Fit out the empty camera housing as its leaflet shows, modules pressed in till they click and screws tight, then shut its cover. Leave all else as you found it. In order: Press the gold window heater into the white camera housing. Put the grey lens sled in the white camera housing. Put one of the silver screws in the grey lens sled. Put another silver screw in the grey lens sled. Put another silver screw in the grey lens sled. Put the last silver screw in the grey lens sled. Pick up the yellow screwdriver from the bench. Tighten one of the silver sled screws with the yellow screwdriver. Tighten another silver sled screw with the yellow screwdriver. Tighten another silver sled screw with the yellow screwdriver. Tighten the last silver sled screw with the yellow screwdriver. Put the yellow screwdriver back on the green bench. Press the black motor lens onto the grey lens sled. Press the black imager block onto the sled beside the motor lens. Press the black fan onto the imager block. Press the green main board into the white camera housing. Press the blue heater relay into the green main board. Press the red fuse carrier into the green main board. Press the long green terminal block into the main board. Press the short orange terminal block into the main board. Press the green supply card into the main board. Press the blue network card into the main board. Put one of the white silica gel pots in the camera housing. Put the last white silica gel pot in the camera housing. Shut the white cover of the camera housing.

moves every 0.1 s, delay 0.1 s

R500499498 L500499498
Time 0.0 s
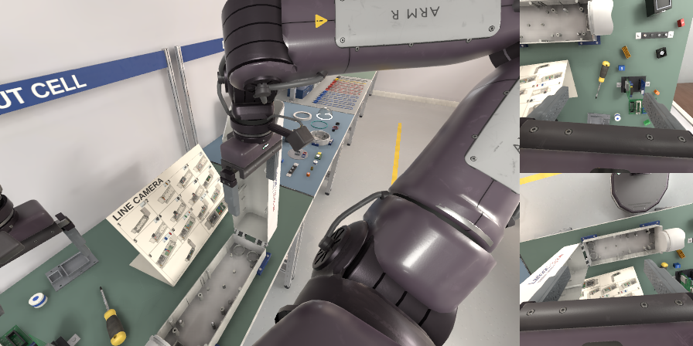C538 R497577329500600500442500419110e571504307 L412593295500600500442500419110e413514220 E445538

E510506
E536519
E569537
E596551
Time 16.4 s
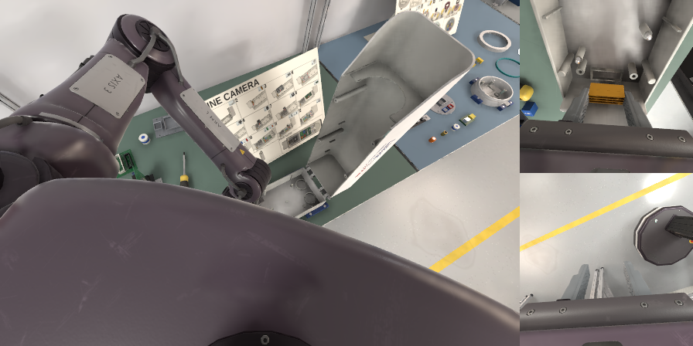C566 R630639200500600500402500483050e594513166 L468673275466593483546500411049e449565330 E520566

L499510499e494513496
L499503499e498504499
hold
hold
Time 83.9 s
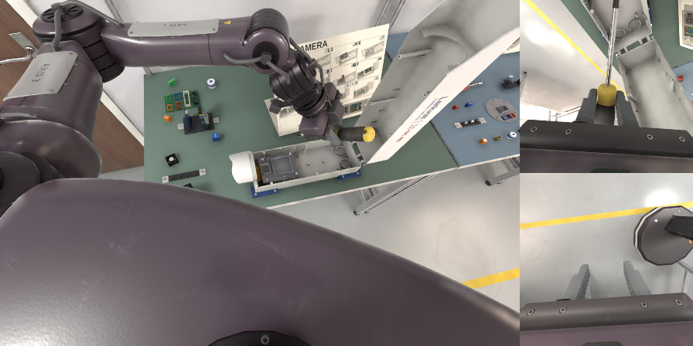C566 R628641199499600500402499483050e594514163 L547617325562578494534480592026e432560330 E520566

B474541540
B479532532
B487520521
B496507508
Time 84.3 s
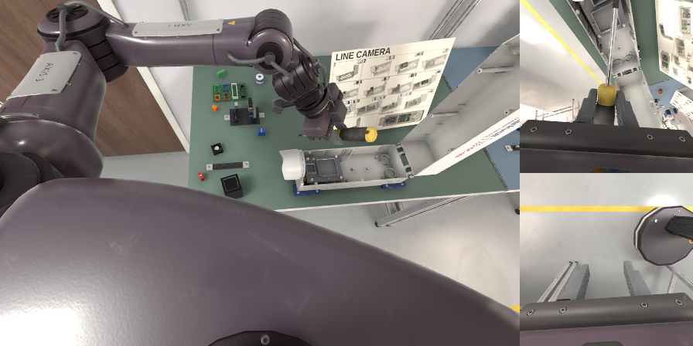C566 R632640200501600500402500483050e600515165 L551617325563578494534479592026e437560330 E520566

hold
hold
hold
hold
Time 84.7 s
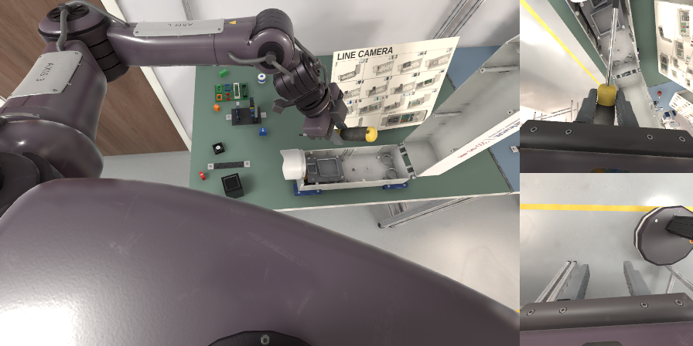C566 R630642200499600500402499483050e594515165 L549617325562579494534480592026e430560329 E520566

hold
hold
hold
hold
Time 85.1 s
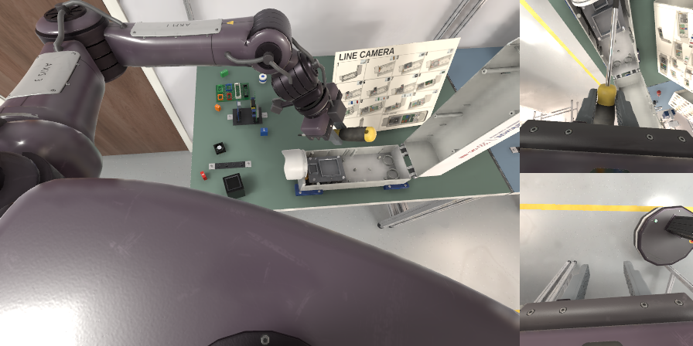C566 R631641200500600500402500483050e596514165 L550617325562578495534479592026e432560330 E520566

hold
R493495509502497501500 L498497499
R486490521505493502500 L496495499
R480486532508490503500 L496495499501500500500
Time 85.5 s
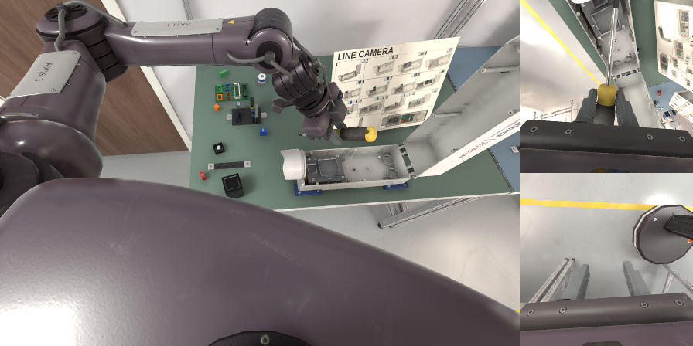C566 R628640203498600502402499479050e594514165 L549616325562578494534480592026e431560329 E520566

R476483542510488504500
R475481548511486504500
R474481550512484505500
R472480551512484506500
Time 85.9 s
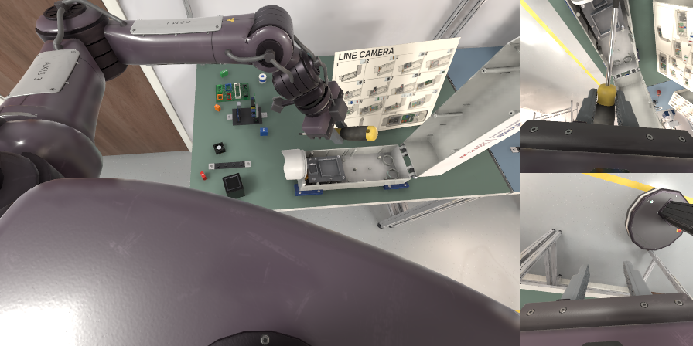C566 R619633222491598516408498460050e594514164 L549616325562578495534479592026e432559330 E520566

R472479551512485506500e509512500
R472479550513485505500e511515500
R471479550513484505500 L498499499
R471479550512484505500
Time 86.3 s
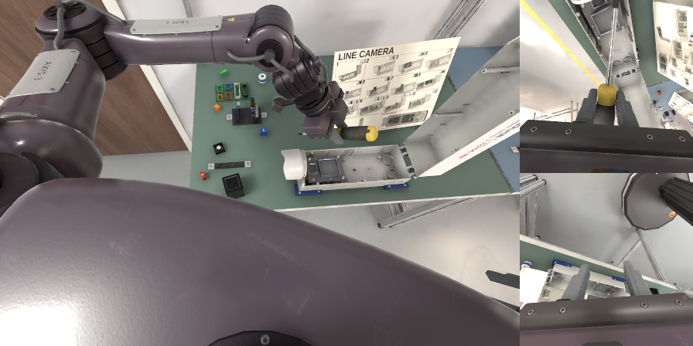C566 R607624245477592530421500439050e597518164 L549616325562578495534479592026e432559330 E520566

R471479550512485505500
R472479550513485506500
R471478549513484506500
R471478548512484505500
